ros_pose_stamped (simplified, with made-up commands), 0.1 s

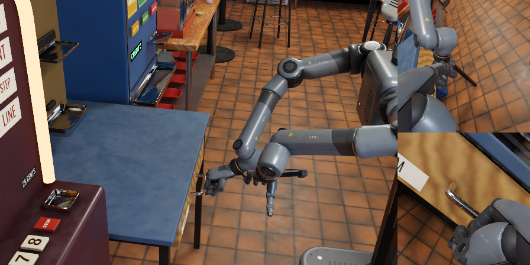R 619 21 627, 21 1 -98, 98 0 21, 0, tips 37 63 102, 25 42 65, 6 40 64, -13 37 59. L 435 305 831, 0 6 -100, -21 98 6, 96, tips 17 36 107, 32 -130 106, 6 -131 108, -21 -131 104. Base. Camera 501 1497 1705, 10 -87 -48, -99 -14 3
right_pose: {position: {x: 0.6192, y: 0.0211, z: 0.6273}, orientation: {x: 0.702, y: 0.704, z: 0.078, w: 0.070}}
right_gripper: {position: 0.0000}
right_thumb: {thumb_x: 0.0375, thumb_y: 0.0633, thumb_z: 0.1022}
right_index: {index_x: 0.0247, index_y: 0.0424, index_z: 0.0645}
right_middle: {middle_x: 0.0056, middle_y: 0.0399, middle_z: 0.0643}
right_ring: {ring_x: -0.0130, ring_y: 0.0373, ring_z: 0.0590}
left_pose: {position: {x: 0.4355, y: 0.3053, z: 0.8315}, orientation: {x: -0.104, y: 0.994, z: 0.032, w: 0.003}}
left_gripper: {position: 0.0960}
left_thumb: {thumb_x: 0.0166, thumb_y: 0.0361, thumb_z: 0.1072}
left_index: {index_x: 0.0318, index_y: -0.1301, index_z: 0.1061}
left_middle: {middle_x: 0.0056, middle_y: -0.1310, middle_z: 0.1077}
left_ring: {ring_x: -0.0205, ring_y: -0.1307, ring_z: 0.1036}
base: {forward: 0.0000, left: 0.0000, turn_left: 0.000}

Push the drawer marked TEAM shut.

right_pose: {position: {x: 0.6325, y: 0.0208, z: 0.6301}, orientation: {x: 0.701, y: 0.706, z: 0.073, w: 0.069}}
right_thumb: {thumb_x: 0.0374, thumb_y: 0.0649, thumb_z: 0.1014}
right_index: {index_x: 0.0247, index_y: 0.0425, index_z: 0.0643}
right_middle: {middle_x: 0.0056, middle_y: 0.0419, middle_z: 0.0683}
right_ring: {ring_x: -0.0128, ring_y: 0.0372, ring_z: 0.0595}
left_pose: {position: {x: 0.4361, y: 0.3055, z: 0.8310}, orientation: {x: -0.104, y: 0.994, z: 0.032, w: 0.002}}
left_thumb: {thumb_x: 0.0166, thumb_y: 0.0369, thumb_z: 0.1064}
left_index: {index_x: 0.0315, index_y: -0.1302, index_z: 0.1060}
left_middle: {middle_x: 0.0056, middle_y: -0.1312, middle_z: 0.1078}
left_ring: {ring_x: -0.0208, ring_y: -0.1306, ring_z: 0.1034}
